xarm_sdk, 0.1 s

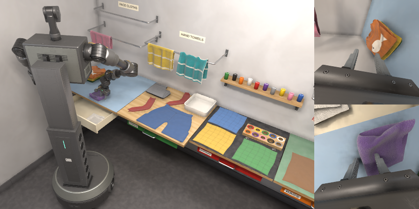R 416 -138 802, 23 22 -95, 47 83 31, 45. L 632 83 1006, 85 -14 -50, -49 13 -86, 45. Base. Camera -1396 -762 2112, 80 6 -60, 9 -100 3
right.set_servo_cartesian([416.0, -138.2, 802.1, 162.1, 4.9, 148.5])
right.set_gripper_position(348)
left.set_servo_cartesian([631.7, 82.8, 1005.6, -120.1, 2.6, -100.5])
left.set_gripper_position(349)
base.move(0.0, 0.0, 0.0)

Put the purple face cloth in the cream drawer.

right.set_servo_cartesian([416.6, -137.5, 799.6, 162.0, 4.9, 148.5])
right.set_gripper_position(318)
left.set_servo_cartesian([631.7, 82.4, 1005.4, -120.1, 2.6, -100.5])
